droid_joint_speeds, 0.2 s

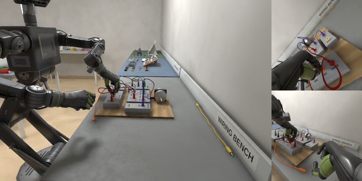R joints -21 82 -5 103 165 -24 -68, 437 -336 95, 22 59 -77, 88 22 42, 15, tips 18 26 106, 17 68 108, 6 44 74, -10 40 66, -22 39 59. L joints 83 -1 -100 85 45 -85 89, 501 -83 71, 2 13 -99, -100 1 -2, 1, tips 15 -38 124, 23 -53 125, 6 -56 126, -10 -43 55, -22 -42 50. Torso joints 416. Base. Camera 695 -1005 407, -6 94 -33, 100 6 0

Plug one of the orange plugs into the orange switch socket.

[0.01, 0.00, 0.00, 0.00, 0.00, 0.00, 0.00, 0.85, 0.000, 0.000, 0.000, 0.000, 0.000, 0.000, 0.000, 0.000, 0.000, 0.000, 0.000, 0.000, 0.000, 0.000, 0.000, -0.03, 0.01, -0.02, -0.01, -0.03, 0.02, 0.01, 1.00, 0.000, 0.000, 0.000, 0.000, 0.000, 0.000, 0.000, 0.000, 0.000, 0.000, 0.000, 0.000, 0.000, 0.000, 0.000, 0.000, 0.000, 0.000, 0.00]
